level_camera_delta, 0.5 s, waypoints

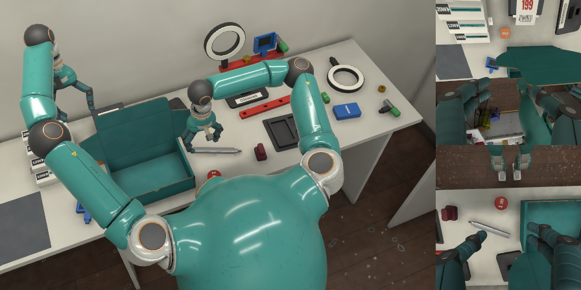R -47 1128 824, 0 100 -1, -91 0 -40, 67, tips 0 -45 146, 12 39 147, -12 39 147. L -411 976 827, 21 95 -25, 94 -12 33, 65, tips 0 45 146, 12 -38 147, -12 -38 147. Base. Camera 1307, 0 81 59, 100 0 0

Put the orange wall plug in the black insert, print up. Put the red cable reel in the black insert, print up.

R535589477499500501485t500513499i500492499m500492499 L492611539509495511486t500489500i500506500m500506500
